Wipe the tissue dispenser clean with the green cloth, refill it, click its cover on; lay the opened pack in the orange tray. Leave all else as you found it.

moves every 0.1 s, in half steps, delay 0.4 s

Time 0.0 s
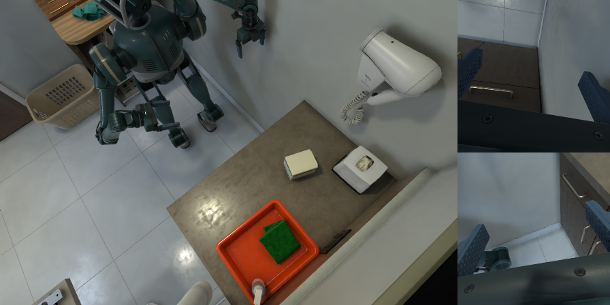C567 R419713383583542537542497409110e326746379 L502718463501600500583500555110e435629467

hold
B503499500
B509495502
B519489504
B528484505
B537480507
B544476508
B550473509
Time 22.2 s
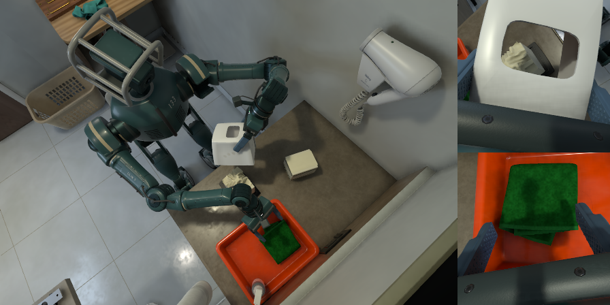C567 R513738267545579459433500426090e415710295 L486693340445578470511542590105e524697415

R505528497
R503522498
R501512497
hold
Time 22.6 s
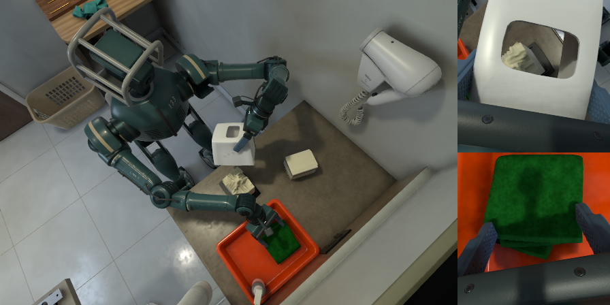C567 R515750264544581461434500425090e417713298 L486693340445578470511542590105e524697415

hold
R500506500
R500510500500500500490
R500508500500500500490
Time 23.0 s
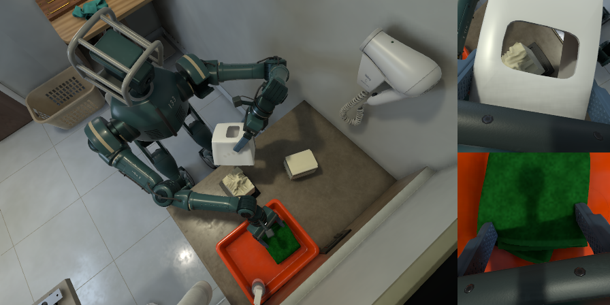C567 R516755263545581461434500425090e417714299 L486693340445578470511542590105e524697415

R500504500501500502490
R500502500501500502490
R500500500500500500490
R500502500500500500490
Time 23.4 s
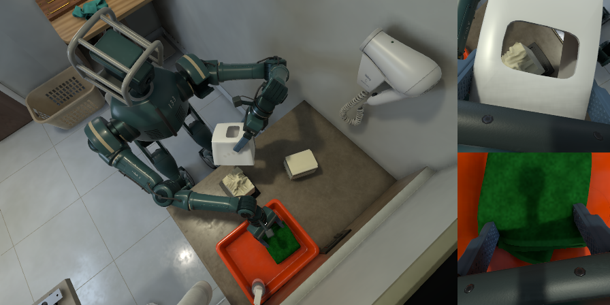C567 R516756263545581461434500424081e417714300 L486693340445578470511542590105e524697415

R499502498500502500490
R500502500500500500490
R500502500500500500490
R500502500500500500490
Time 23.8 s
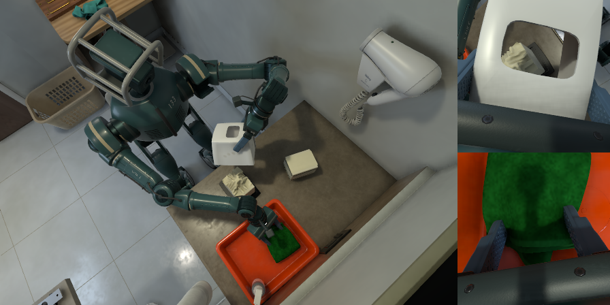C567 R516756263545581461434500424061e418714300 L486693340445578470511542590105e524697415

R500500500500500500490
R500500500500500500490
R500502500500500500490
R500502500500500500490
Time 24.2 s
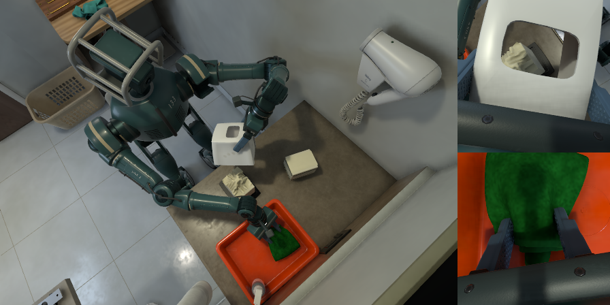C567 R516756263544581461434500425042e418714300 L486693340445578470511542590105e524697415

R499502498500500500490
R499502498500500500490
R500502500501500502490
R500500500501500502490
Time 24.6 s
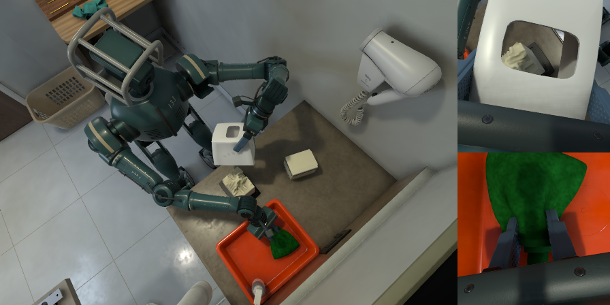C567 R516756264545581461434500425025e417715300 L486693340445578470511542590105e524697415

R500500500498500501490
R500502500498500501490
R500502500500500500500
hold
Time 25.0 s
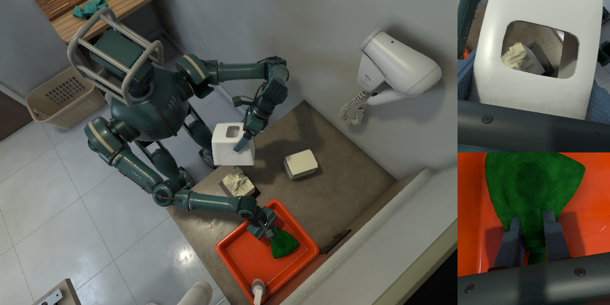C567 R516756263544581462434500425021e418714300 L486693340445578470511542590105e524697415

hold
R498484501
R497464504
R494436506
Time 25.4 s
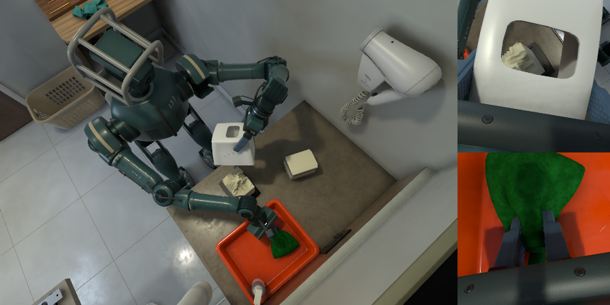C567 R516756263544581461434500425021e418714300 L486693340445578470511542590105e524697415

R490416508501498502500
R488402511501492502500
R488396516502486503500
R486392519506476506500
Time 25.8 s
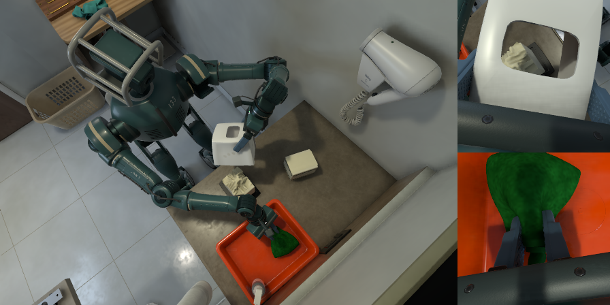C567 R515751264544581461434500425021e417713299 L486693340445578470511542590105e524697415

R484388525507468508500 L500500500
R481386527507464508500
R479388528507462508500
R476390531506456506500
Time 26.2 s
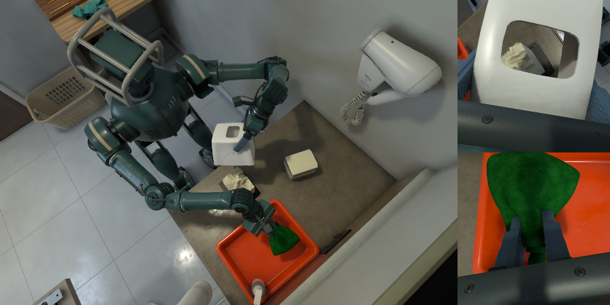C567 R513729267546582466440500420020e415705295 L486693340445578470511542590105e524697415

R474396535505448504500
R470414537504444503500e496456509
R470434540504442500500
R469456543503442498500
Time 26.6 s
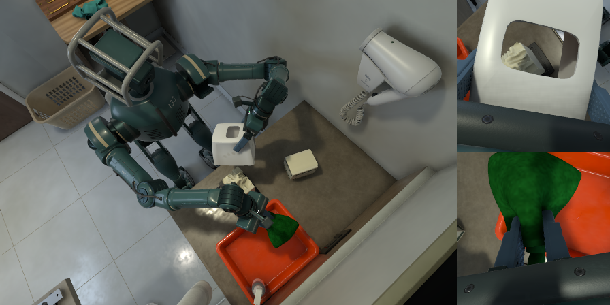C567 R508704272548586483463502407020e415690294 L486693340445578470511542590105e524697415

R468472541502442495500
R469486538501442493500
R469496538501442493500
R468500541502442492500
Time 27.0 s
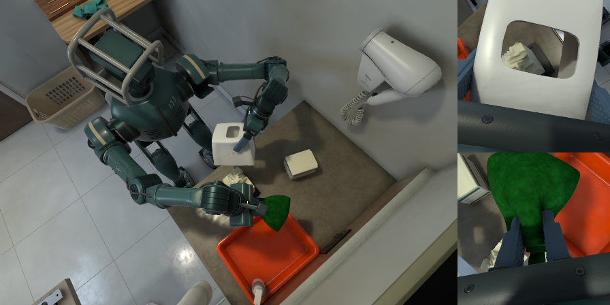C567 R501686282550586508508505400020e413680295 L486693340445578470511542590105e524697415

R465500540502442492500
R465500540504442491500
R465500540505444488500e493512488
R467500539507444487500e483504486
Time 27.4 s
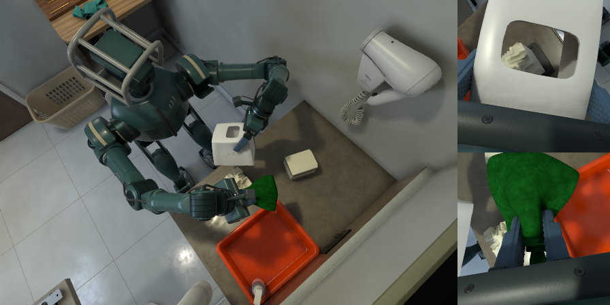C567 R494684290548583530548504412020e410683291 L486693340445578470511542590105e524697415

R464500538511444487500e486498487
R463498537514444488500e486494492
R466498537516446487500e490494494
R467496535517448486500e498502501
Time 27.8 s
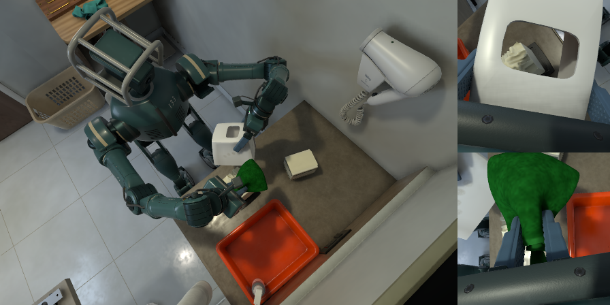C567 R486683299539577550579500439020e407686288 L486693340445578470511542590105e524697415

R467496532517452486500e504504503
R475498525514462488500e500496500
R484498516510474492500e501490502
R490498508
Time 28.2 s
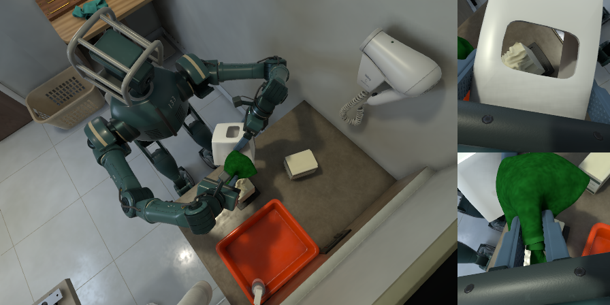C567 R480683305525568568595497468020e405685286 L486693340445578470511542590105e524697415

R497500502502494499500
hold
R498500501499496498500
hold
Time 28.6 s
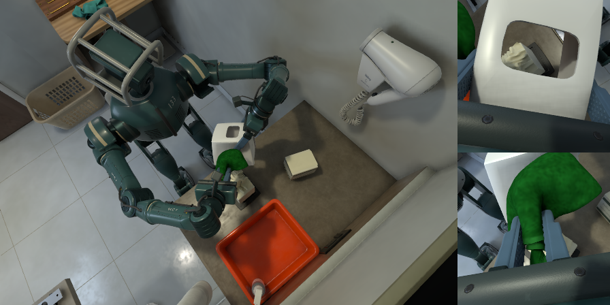C567 R475682310513560579599492490020e405685286 L486693340445578470511542590105e524697415

hold
R513506507
R529514516
R548526528
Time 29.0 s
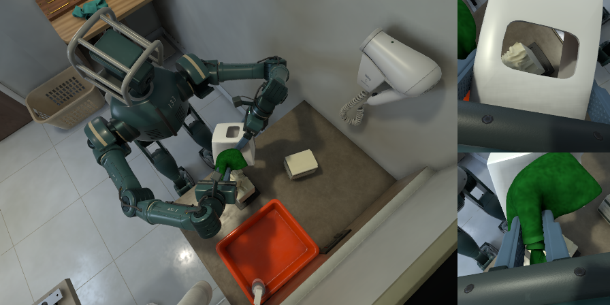C567 R475682310512560579599491491020e405685286 L486693340445578470511542590105e524697415

R559534536
R551536538
R534534536499498498500
R502524524 L499498498500502500500
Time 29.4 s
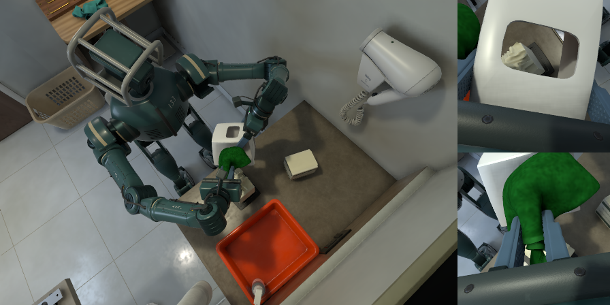C567 R479684312512560579599491492020e407685288 L486693340445578470511542590105e524697415

R472514516 L498498497
R439508513
R417510516
R425508514
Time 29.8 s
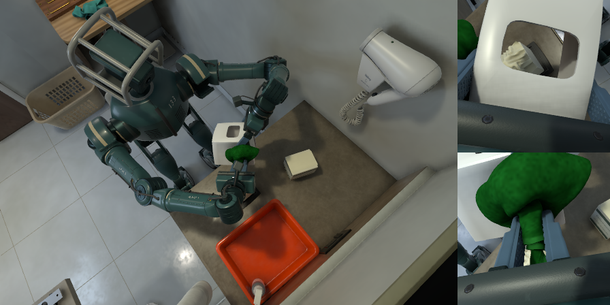C567 R487692320511560579599491492020e414688294 L486693341445578471511542590105e524697415

R450504509
R491502505
R528500501
R563494497
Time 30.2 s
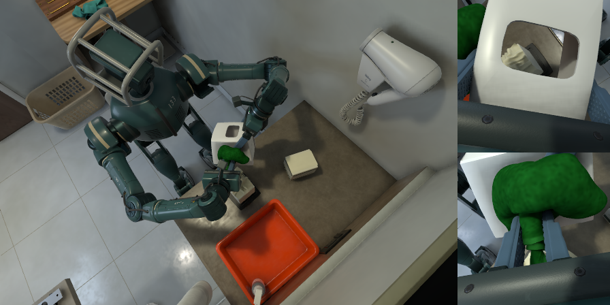C567 R475693321513560579599490491020e404695284 L485693340445578472513542590105e524696414

R582492496
R567494497
R541496500
R504498503
